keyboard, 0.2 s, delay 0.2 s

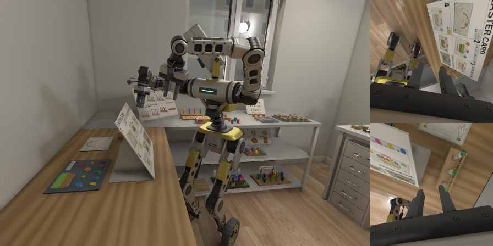R -270 264 1216, -13 98 -14, -69 2 72, 32. L -57 134 848, -16 94 31, -92 -26 31, 34. Base. Camera 495, 1 29 96, 100 -4 0

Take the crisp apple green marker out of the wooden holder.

R> a1 f10 w10 i1 e2 l1 L> a11 f14 w24 i6 q5 j2
